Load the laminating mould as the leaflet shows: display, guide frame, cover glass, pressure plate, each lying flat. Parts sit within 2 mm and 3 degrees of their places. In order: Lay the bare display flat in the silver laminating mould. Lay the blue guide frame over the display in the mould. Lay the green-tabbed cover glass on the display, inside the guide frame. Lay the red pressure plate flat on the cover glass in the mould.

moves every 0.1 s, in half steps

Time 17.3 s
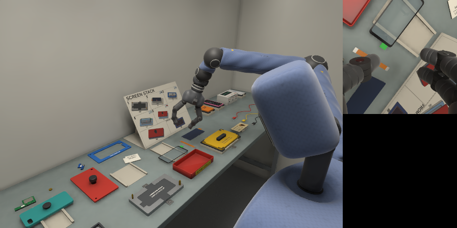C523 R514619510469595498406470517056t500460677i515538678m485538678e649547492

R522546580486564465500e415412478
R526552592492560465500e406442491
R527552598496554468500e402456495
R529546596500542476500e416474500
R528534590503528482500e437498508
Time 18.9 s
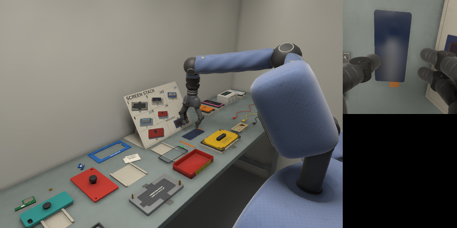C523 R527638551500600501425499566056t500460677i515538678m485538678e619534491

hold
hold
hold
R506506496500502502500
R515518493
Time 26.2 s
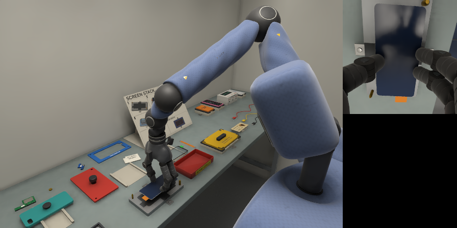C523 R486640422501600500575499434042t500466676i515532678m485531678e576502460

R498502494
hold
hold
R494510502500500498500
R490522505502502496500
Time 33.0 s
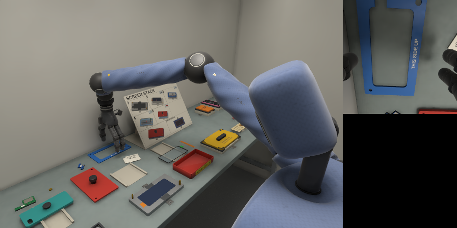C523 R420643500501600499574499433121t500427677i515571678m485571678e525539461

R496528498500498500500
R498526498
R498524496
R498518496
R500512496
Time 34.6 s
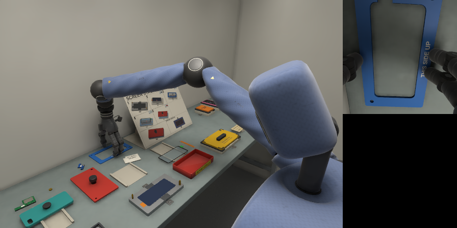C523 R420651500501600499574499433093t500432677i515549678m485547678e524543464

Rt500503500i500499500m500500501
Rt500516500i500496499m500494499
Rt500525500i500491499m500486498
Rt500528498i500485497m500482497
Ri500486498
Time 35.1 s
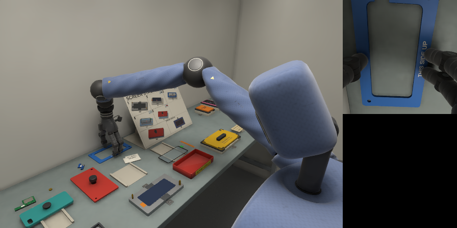C523 R420651500501600499574499433080t500442677i515544678m485544678e524543464

hold
Ri500486498
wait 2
R500498498
R500488496
R500472494
R507452490
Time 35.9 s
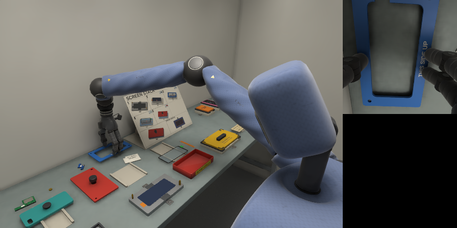C523 R420647500501600499574499433080t500442677i515545678m485545678e524542463

R516438479
R533438456
R553448436
R568470419e575456523
R575490407e578466530
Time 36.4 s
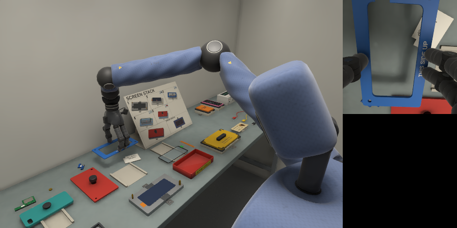C523 R433635484500600500574500433080t500442677i515545678m485545678e539529465

R577498403e574478531
R577498405e568482527
R577500403e562486524
R577498403e557490522
R577498403e553492518
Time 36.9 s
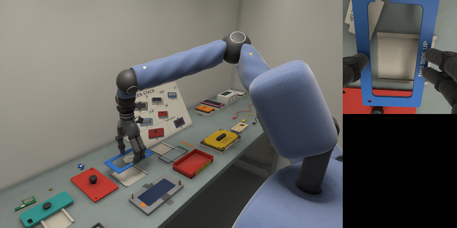C523 R455635459500600501574500433080t500442677i515545678m485545678e560522472

R577500403e547494515
R577500403e543494513
R575498405e539494511
R571500411e533496510
R564502418e526500508
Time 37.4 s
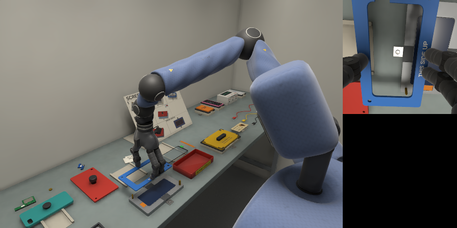C523 R475635434500600501574500433080t500442677i515545678m485545678e572519475

R553508432e517504509
R542514445e509508509
R529520462
R516524479
R505514490
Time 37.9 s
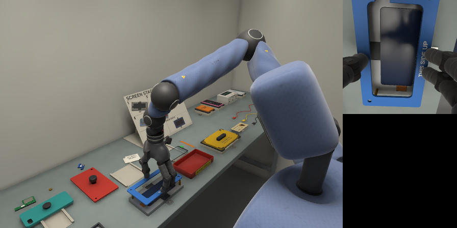C523 R484640423501600500574499433080t500442677i515545678m485545678e574520476

R500502494
hold
hold
R502502496
R505506492
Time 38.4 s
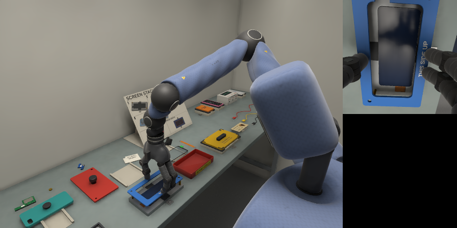C523 R485641423501600499574499433080t500442677i515545678m485545678e574521477

R505506490500502500500
R503506492
R502510494
R500514496
R500516498
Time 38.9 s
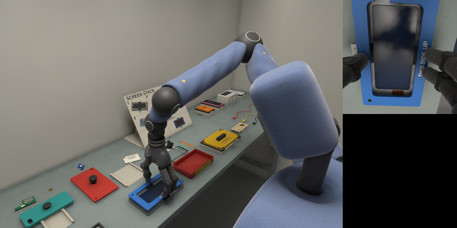C523 R485644422501600499574499433080t500442676i515545678m485545678e572522478

R500518498
R500514498
R498510496
hold
R500500498
hold
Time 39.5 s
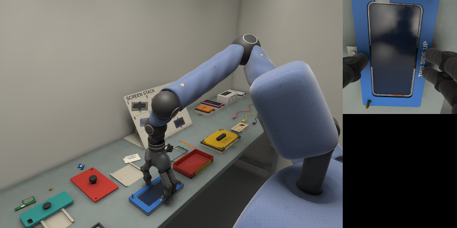C523 R485647422501600499574499433080t500442676i515545678m485545678e571525479

hold
Rt500519499i500488498m500486498
Rt500511500i500497500m500496500
Rt500503500i500508500m500507500
R500496498t500499500i500511500m500511500
R502480500t500499500i500513500m500513500
R504460506500500504500i500507500m500508500e533476492
R508446525495500516500i500502500m500502500e590464498
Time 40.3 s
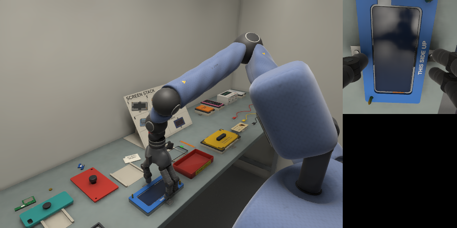C523 R485643423500600499574499433092t500442677i515557678m485557678e575522478

R513442541490500529500e644468508
R517452547489500539500e669488518
R517468547489502543500e669510520
R515478545489502545500e669526520
R513480543491500545500e657536515
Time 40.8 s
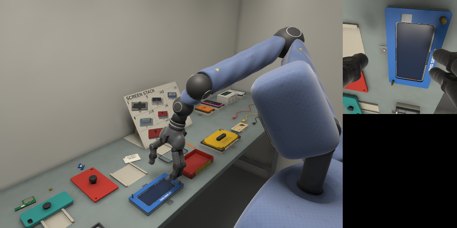C523 R489632435466593490570518431092t500442677i515557678m485557678e616519481

R513484541493502544500e645550516
R513486541493502542500e637576524
R516488551495502540500e633596525
R522490580502504532500
R523492600509506517500
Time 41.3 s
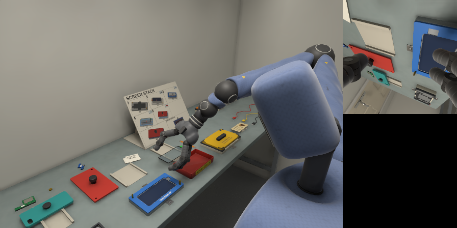C523 R493628451434574488558540429092t500442677i515557678m485557678e652538486

R519500600513506485500
R514506589515504455500
R505512573514502439500e378430497
R504516560511502435500e353458514
R506518553506504438500e347464509
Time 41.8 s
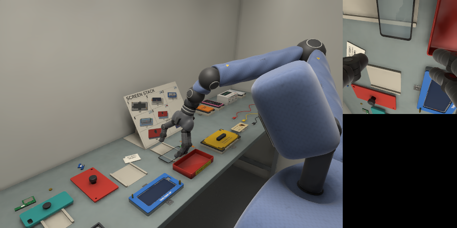C523 R497632475465594497569524432092t500442677i515557678m485557678e635529486

R507518547504502444500
R507516545503502454500
R507512547502502466500
R507514541503500480500
R504516526
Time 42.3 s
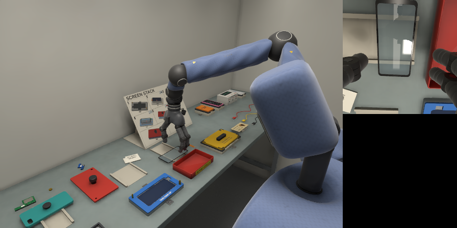C523 R501637489500600498573499431092t500442677i515557678m485557678e608522484

R501508510
R500500500
hold
hold
hold
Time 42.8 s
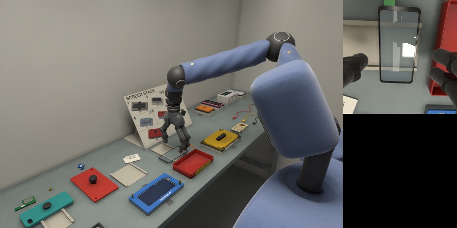C523 R501639491501600499573499431092t500442677i515557678m485557678e606523484

hold
R498504498t500508500i500493500m500493500
R498510498t500512500i500488500m500488500
R498516500t500512500i500488500m500488500
R498518500500498500500t500501500i500499500m500499500
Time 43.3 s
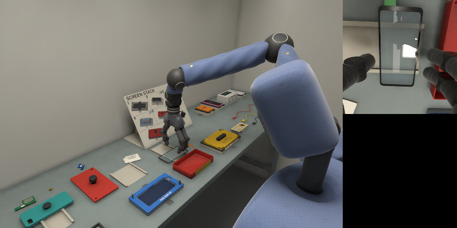C523 R501642491501600500573499431070t500453677i515546678m485546678e606524485

R498518498t500505499i500496499m500496499
R500518498t500503500i500496500m500496500
R500518498t500505500e498510506
R500518498t500502500i500499500m500498500
R498514496t500510499i500493499m500493499
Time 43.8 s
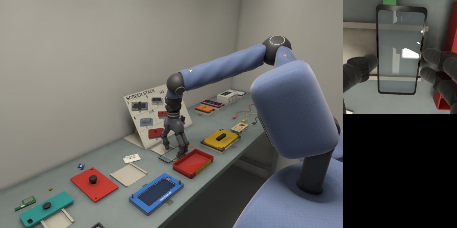C523 R501648491501600500573499432063t500457676i515543678m485542678e604526487

R498512496t500501500i500498500m500498500
R500508498t500505500i500495500m500495500
R500504498t500496501i500501501m500501501
hold
Rm500502500
Rt500497500i500501500
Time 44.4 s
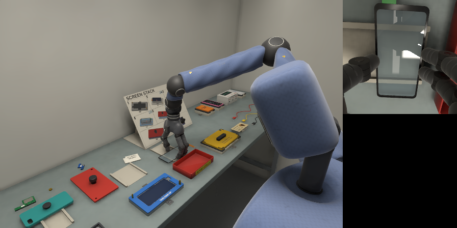C523 R501649491501600500573499432060t500458677i515540678m485540678e604528487

hold
Rt500504500i500495500m500495500
Rt500512500i500488500m500488500
Rt500512500
Rt500503499i500497499m500498499
Rt500503499i500497499m500498499
Rt500506497i500495498m500495498
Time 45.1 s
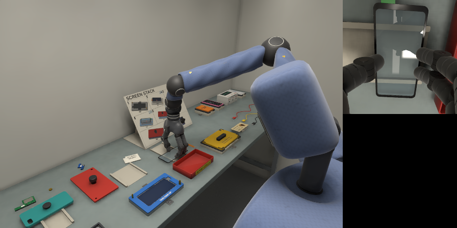C523 R501649491501600499573499432044t500466676i515532678m485533678e604528487

Rt500506498m500495499
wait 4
R498486496
R498472494
R497454486
R496444474e503474482
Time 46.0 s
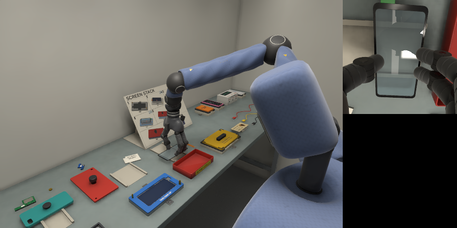C523 R500644490501600499573499432044t500466676i515532678m485532678e605525486

R488446447e496470478
R480458416e483474481
R473476398e473482486
R472492388e463490489
R472500384498498500500e459494491
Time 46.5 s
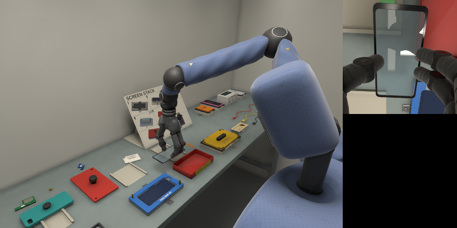C523 R495635468501600500573500432044t500466676i515532678m485532678e599518480

R472500382e453492489
R472498382
R472498384
R474502392
R477506404e447498484
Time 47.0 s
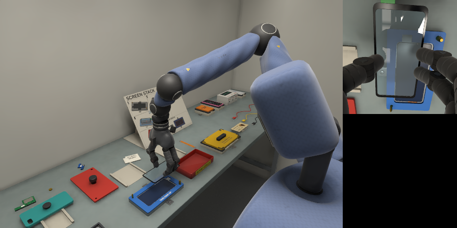C523 R487636437501600500574500433044t500466676i515532678m485532678e584515475

R481514422498498500500
R486524441
R491530463
R495528482
R499516492
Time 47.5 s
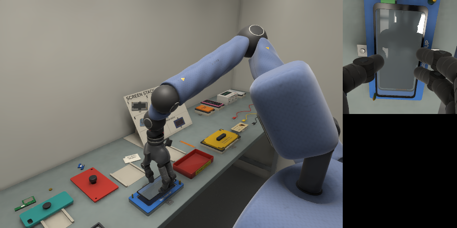C523 R484642423501600500574499433044t500466676i515532678m485532678e574517474

hold
hold
hold
R498504498
R500510498
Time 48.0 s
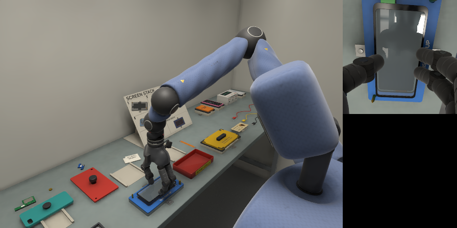C523 R484644423501600500574499433044t500466676i515532678m485532678e573518474

R500510496
R500508496
R500506496
R498504498
R498502498
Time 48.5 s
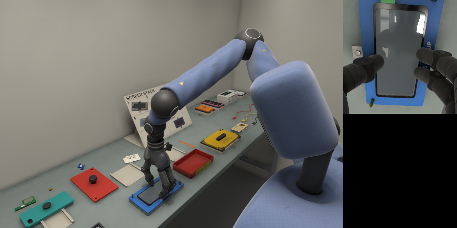C523 R484646423501600499574499433044t500466676i515532678m485532678e572519475

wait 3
Rt500505499i500496499m500497499
Rt500500499i500501500m500501500
Rt500494500i500506500m500506500
Rt500492501i500508501m500508501
R500494498i500508500m500508500
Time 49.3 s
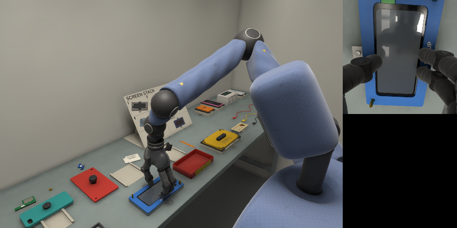C523 R484646423501600500574499433053t500461676i515537678m485537678e572519475

R500488498i500504500m500504500
R500484498t500499500
R500484496
R498490496
hold
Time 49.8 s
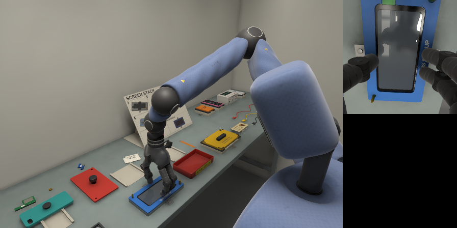C523 R484643423501600500574499433060t500458677i515541678m485541678e573518474

R500498498
hold
R498494498t500504500i500496500m500496500
R490478497t500505500i500495500m500495500e505488492
R480462501500494502500e509480487
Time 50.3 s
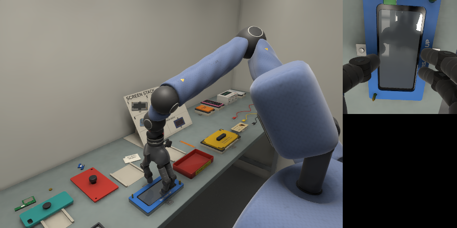C523 R483642423501600499574499433055t500461677i515538678m485538678e573517473

R464460505501478512500t500503500
R449466508502460522500t500501500i500499500m500499500
R449476510504446528500i500499500m500499500
R453482509508440533500e542512523
R457486507514438535500e546514523
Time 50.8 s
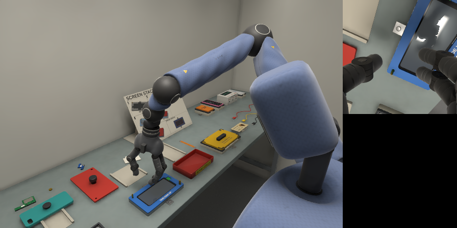C523 R471634426481598499593518467050t500463677i515536678m485536678e580516475

R457488507517436537500e546522529
R457490507519436537500e546530533
R457490507523438538500e542532533
R457490507529442538500
R457492507532444536500
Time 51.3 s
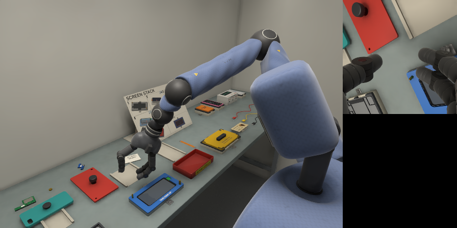C523 R458631429450587498583548529050t500463677i515536678m485536678e590521481

R457494507536444535500
R455498509540446533500e518540529
R453502507544446527500e503532520
R451504507549446522500e489528517
R449508508549446514500e475520510
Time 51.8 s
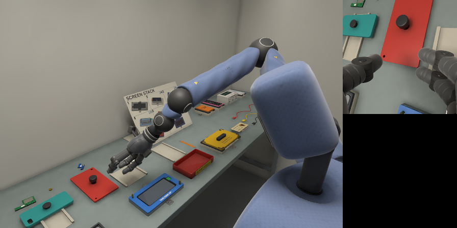C523 R445631431431572496540542581050t500463677i515536678m485536678e591529487

R447512508552448508500e466512504
R449516506552448506500e460506495
R449516508552448506500e461500491
R447512508550452504500
R445508508544458503500
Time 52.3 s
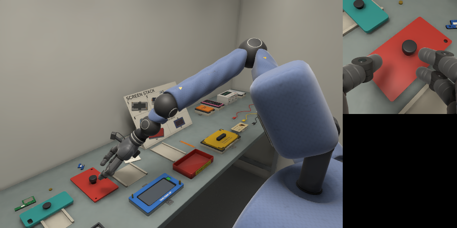C523 R430635434430571496492497600050t500463677i515536678m485536678e579528484

R443504510532468502500
R441504512524478502500
R451506507512488503500
R466508502504496502500
R484504501
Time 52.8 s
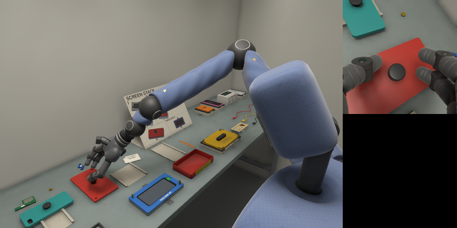C523 R417637437429571496473479594050t500463677i515536678m485536678e568530482

hold
hold
R500498498
R500500498
R502508498
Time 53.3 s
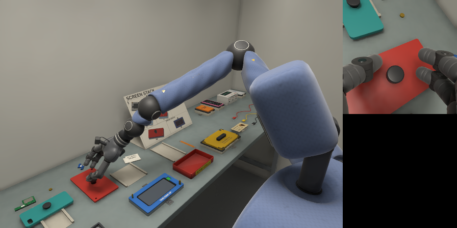C523 R416637437429570496474479594050t500463677i515536678m485536678e567531482

R504516496
R502522496
R502524496e492514505
R500524496
R500522498
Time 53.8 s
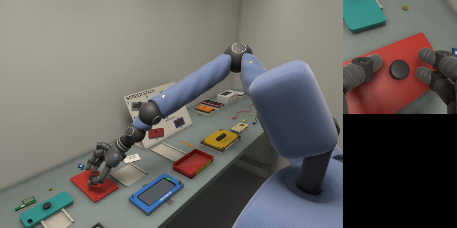C523 R417644437429570496474479594050t500463677i515536678m485536678e566533483

R500516498
R500510498
hold
hold
hold
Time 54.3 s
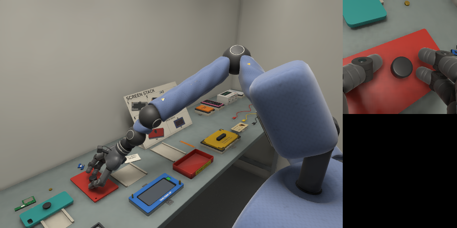C523 R417647437429570496474479594050t500463677i515536678m485536678e565535484

hold
Rt500504500i500496500m500496500
Rt500512500i500488500m500488500
Rt500512500i500488500m500488500
Rt500512500i500488500m500488500
Rt500512500i500488500m500492500
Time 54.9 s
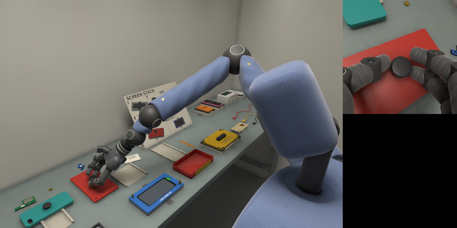C523 R417646437429570496474479594024t500476677i515522678m485525679e565535484

Rt500502499i500499499m500498499
Rt500510495i500495497m500490496
Rt500516491i500491495m500484493
Rt500511495i500495498m500489496
R500498498t500512496i500496499m500486496
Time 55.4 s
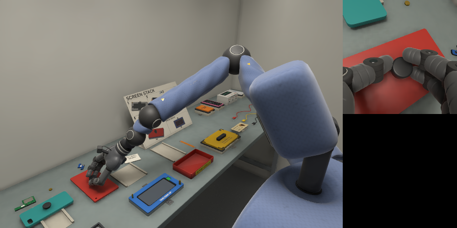C523 R417647437429570496474479594017t500480675i515513674m485525678e565535484

Rt500513495i500497499m500483495
Rt500511497i500499500m500485496
R500496498t500513495i500498499m500483495
R500492498t500516494i500496499m500481494
R500482498t500518492i500494498m500478493
R502468496t500521491i500493498m500476492
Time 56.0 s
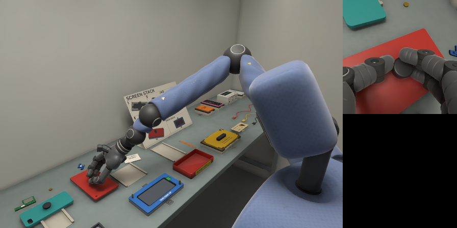C523 R417645437429570496474479594012t500482675i515507673m485526679e566535484

R510448495t500522489i500494497m500473489
R523434492500504500500t500520490m500472489e533460484
R549436487502522500500t500522490i500496498m500469488e530438468
R572452481502542498500t500521491i500497500e515428453
R572472477502554498500e484432441
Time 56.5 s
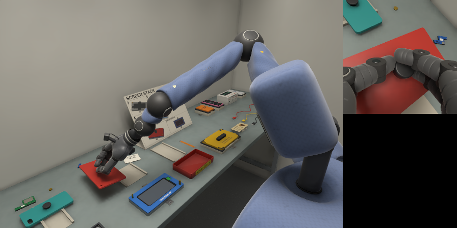C523 R430630435430570511495479598008t500484675i515501671m485527679e573521477

R564490478504558498500
R560500480504560498500
R559500482504562496500
R561498484504562496500e413430366
R563498482504566496500e410440357
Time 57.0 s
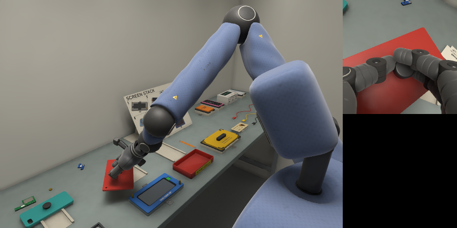C523 R447630432448570548547477585008t500484675i515500671m485527679e556501448

R567498483504570496500t500520491m500467487e410458359
R567498483504572496500e417474370
R569498483504572494500e426482378
R567500485502568494500e442484386
R565502487502562496500e450510444
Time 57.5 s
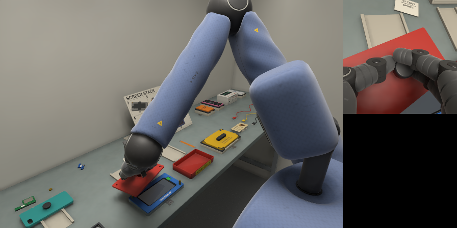C523 R467630429489570571588474540008t500483675i515500671m485527679e537492415

R563508486502546496500e460524493
R559518492500530496500e473522508
R543524493e476526522
R523524494500506498500e476528524
R508514495
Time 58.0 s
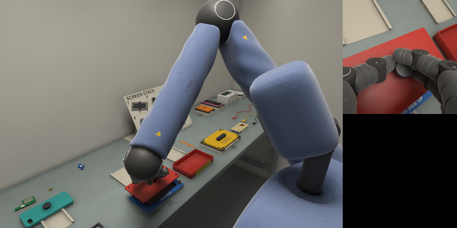C523 R478636427503570571593473523008t500483675i515500671m485527679e530498417

hold
R502496496
hold
hold
hold
R504498494
